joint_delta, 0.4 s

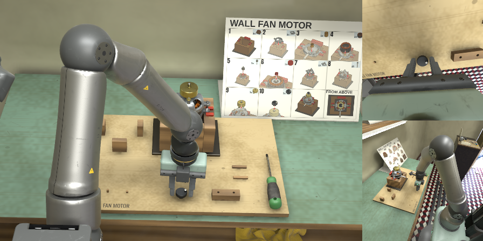R joints -1 27 -42 129 32 35 -62, 350 -222 41, 0 1 -100, -6 -100 -1, 37. Torso joints 467. Base. Camera -701 -164 1191, 76 -3 -65, -1 -100 4

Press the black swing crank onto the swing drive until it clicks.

R492493491498490508509463 B500500500
